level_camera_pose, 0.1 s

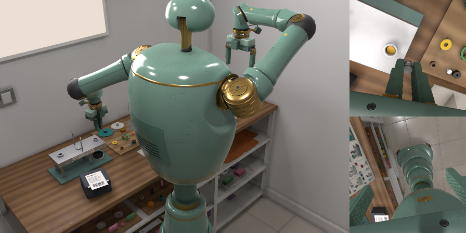R 257 532 1396, 0 100 0, 67 0 -74, 110. L -428 940 1595, 0 100 0, 61 0 79, 13. Base. Camera 1113, -1 48 87, 100 3 0
R564633599500600500567500426110 L393735649500600500561500579013 B500500500

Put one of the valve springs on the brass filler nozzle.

L392736648503600497564500577008
